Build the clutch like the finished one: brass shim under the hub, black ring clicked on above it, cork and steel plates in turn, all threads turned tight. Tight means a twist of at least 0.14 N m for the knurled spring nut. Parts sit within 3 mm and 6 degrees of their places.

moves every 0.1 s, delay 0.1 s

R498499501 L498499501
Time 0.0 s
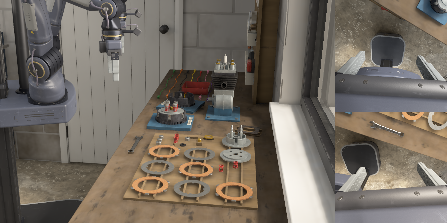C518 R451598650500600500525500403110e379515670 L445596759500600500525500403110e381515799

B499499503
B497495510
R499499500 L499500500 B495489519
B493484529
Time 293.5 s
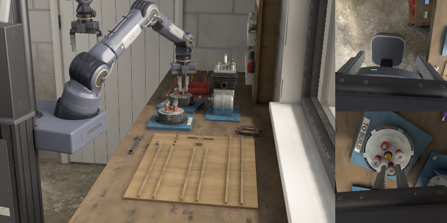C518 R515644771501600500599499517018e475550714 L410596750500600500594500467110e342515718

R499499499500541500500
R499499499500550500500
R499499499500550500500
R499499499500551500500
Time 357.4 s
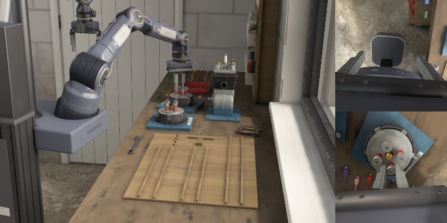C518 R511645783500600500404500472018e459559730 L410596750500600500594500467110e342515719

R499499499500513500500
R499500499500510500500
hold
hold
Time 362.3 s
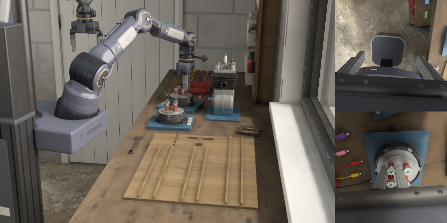C518 R519645779500600500459500409018e467560726 L410596750500600500594500467110e342515718

R499499500500545500500
R499499499501545499500
R499499499501538499500
R499499500500531500500
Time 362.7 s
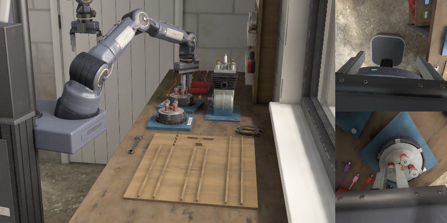C518 R519645779500600500412500453019e464561728 L410596750500600500594500467110e342515718

R499499499500518500500
hold
hold
R500499499500500500510
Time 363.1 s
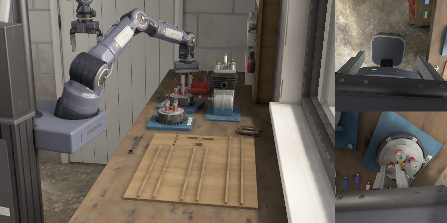C518 R519645779500600500402500480018e463561729 L410596750500600500594500467110e342515718

R500499499500500500507
hold
hold
hold
hold
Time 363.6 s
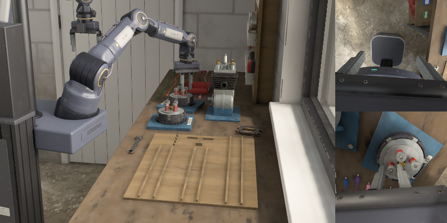C518 R519645779500600500402500480025e464561729 L410596750500600500594500467110e342515718

R498497499
R498490499
R498482499500496500500
R494480498500478500500
R489483497500459500500
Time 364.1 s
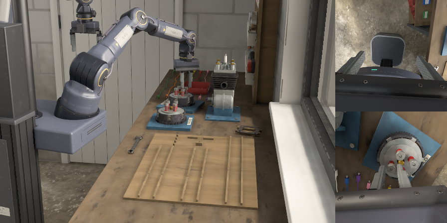C518 R519641779500600500402500478025e463559728 L410596750500600500594500467110e342515718

R486489495500450500500
R484494494500447500500
R483499493499447500500e494486493
R483502494500447499500
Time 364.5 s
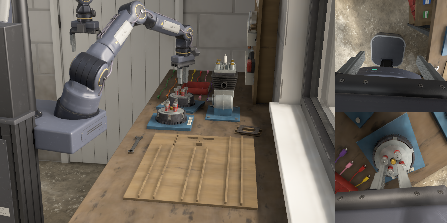C518 R514637777500600500437500422025e462552724 L410596750500600500594500467110e342515718

R485507495500448500500
R488512495500452500500
R493512497500470500500
R497510498500488500500
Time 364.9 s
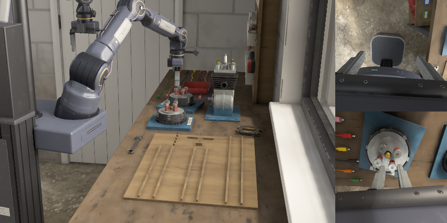C518 R508640775500600500507500400025e462547721 L410596750500600500594500467110e342515719

R499509499
R499509499
hold
hold
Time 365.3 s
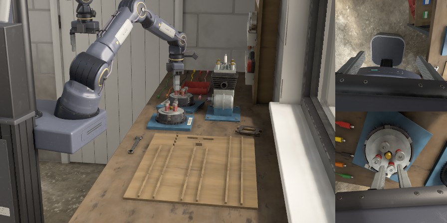C518 R507644775500600500517500402025e463549722 L410596750500600500594500467110e342515719

hold
R499499499
R499499499500500500475
hold
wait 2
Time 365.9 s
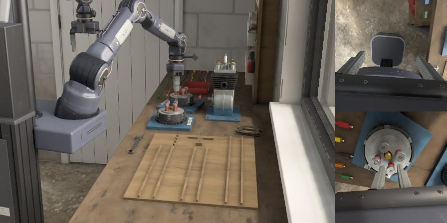C518 R507645775500600500517500401025e463549722 L410596750500600500594500467110e342515718

hold
hold
R499499499500503500500
R499499499500518500500
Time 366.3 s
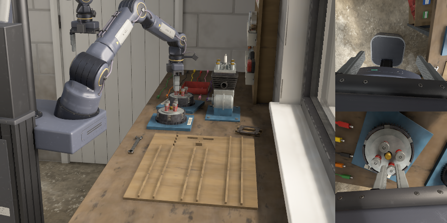C518 R507645775500600500517500401018e463549722 L410596750500600500594500467110e342515718

R499499499500534500500
R499499499500542500500
R499499499500544500500
R499499499500544500500
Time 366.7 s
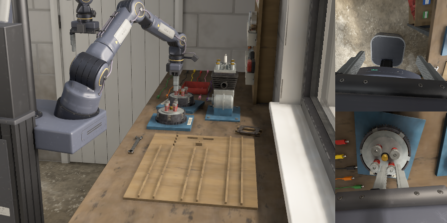C518 R507645775500600500477500403018e460549723 L410596750500600500594500467110e342515718

R499499499500544500500
R499499499500544500500
R499499499500543500500
R499499500500537499500
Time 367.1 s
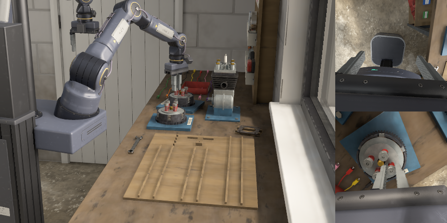C518 R508645775500600500423500436019e457551726 L410596750500600500594500467110e342515718

R499499500500529499500
R499499500500517500500
hold
hold
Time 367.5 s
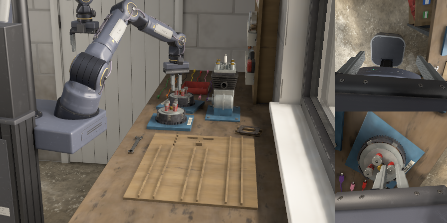C518 R507645775500600500404500473018e454552728 L410596750500600500594500467110e342515718

R500499499500500500510
R500499499500500500507
hold
hold
hold
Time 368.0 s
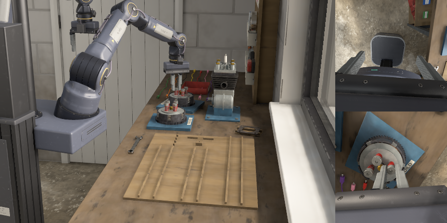C518 R507645775500600500404500473024e454552728 L410596750500600500594500467110e342515718

hold
R498498499
R498491499
R501483498
R510481494500498500500
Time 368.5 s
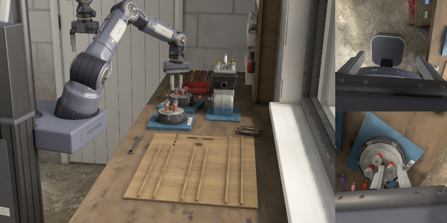C518 R507643775500600500404500473025e454551727 L410596750500600500594500467110e342515718

R518486491500495500500
R518497490500495500500
R513508493500496500500
R506511496
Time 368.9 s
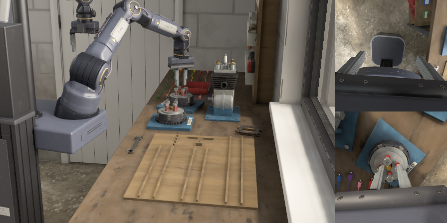C518 R513638772500600500405500469025e458550725 L410596750500600500594500467110e342515718

R501510498
R499509499
R499508500e498507505
R499505500
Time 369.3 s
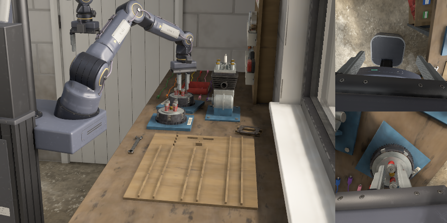C518 R515643771500600500406500467025e460553726 L410596750500600500594500467110e342515718

hold
R499499499
hold
R499499499500499499475
hold
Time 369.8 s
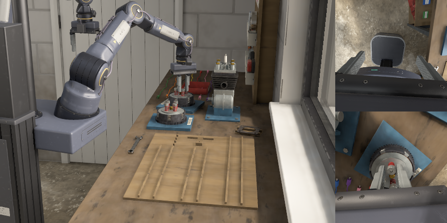C518 R515645771500600500406500467025e459554727 L410596750500600500594500467110e342515718

R499499499500500500500
hold
hold
hold
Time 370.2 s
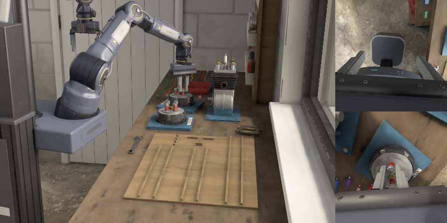C518 R515645771500600500406500466018e459554727 L410596750500600500594500467110e342515718

R499498499500502500500
R499498500500514500500
R499499500501527500500
R499499500501533500500
R500499499500534500500
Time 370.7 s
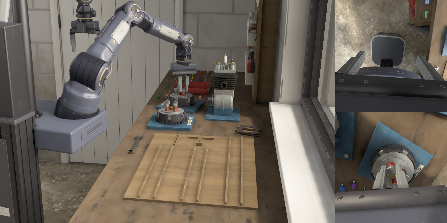C518 R515645771500600500401500485018e458554728 L410596750500600500594500467110e342515718

R499499499500531500500
R499499499500527499500
R499499499500516499500
R499499499500506500500
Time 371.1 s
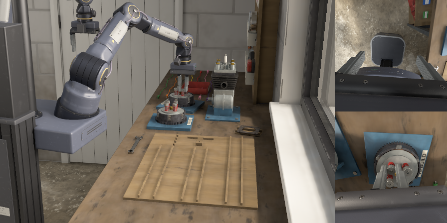C518 R515645771500600500404500530018e456555729 L410596750500600500594500467110e342515718

hold
hold
R499499499500501500510
R499499499500501500507
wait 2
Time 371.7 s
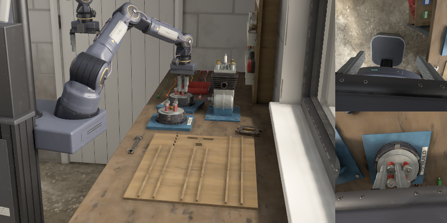C518 R515645771500600500406500535018e456555729 L410596750500600500594500467110e342515718

hold
hold
R499494499
R499485499
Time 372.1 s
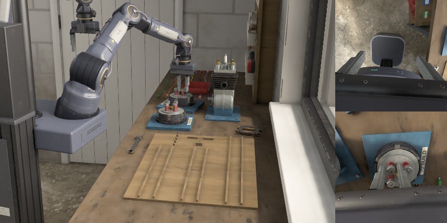C518 R515645771500600500406500535025e456556729 L410596750500600500594500467110e342515718

R498480504500490500500
R495480511500473500500
R493486517500461500500
R492494521500457500500
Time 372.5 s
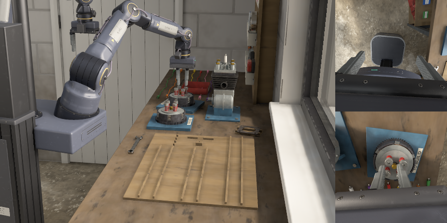C518 R514638774500600500401500511025e456553728 L410596750500600500594500467110e342515718

R492503520500459500500
R493510516500464500500
R495513509500474500500
R497511504500488500500
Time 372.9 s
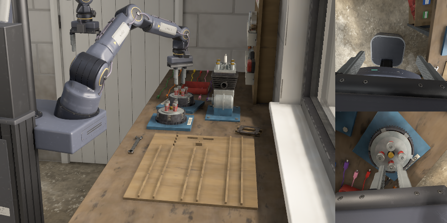C518 R511640782500600500410500456025e458556729 L410596750500600500594500467110e342515719

R499509500
R499509499
R499507499
hold
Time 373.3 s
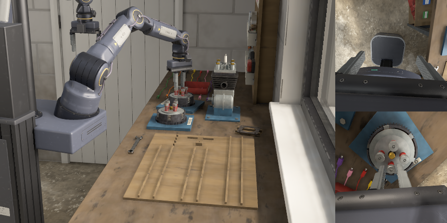C518 R511644783500600500413500450025e459559730 L410596750500600500594500467110e342515718

hold
hold
R499499499501500500475
hold
hold
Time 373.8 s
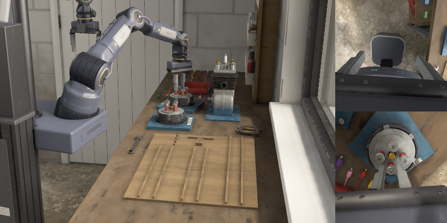C518 R511645783500600500413500450025e459559730 L410596750500600500594500467110e342515718

hold
hold
hold
R499499499500509499500
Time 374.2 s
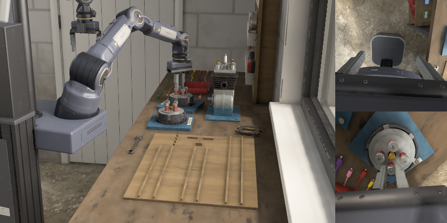C518 R511645783500600500413500450018e459559730 L410596750500600500594500467110e342515718

R499499499500525500500
R499499499500536500500e494507506
R499499499500540500500
R499499499500540500500
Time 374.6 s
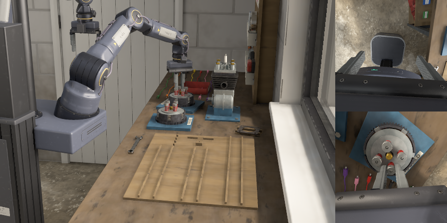C518 R511645783500600500402500480018e458560731 L410596750500600500594500467110e342515718

R499499499500540500500
R499499499500538500500
R499499500500532500500
R499499500500523500500
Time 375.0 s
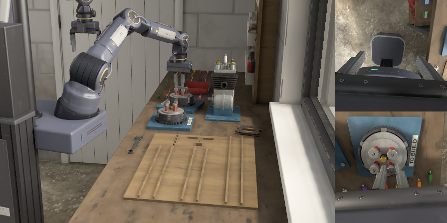C518 R511645783500600500406500535019e455561732 L410596750500600500594500467110e342515718

R499499499500512500500
R499499499
hold
hold
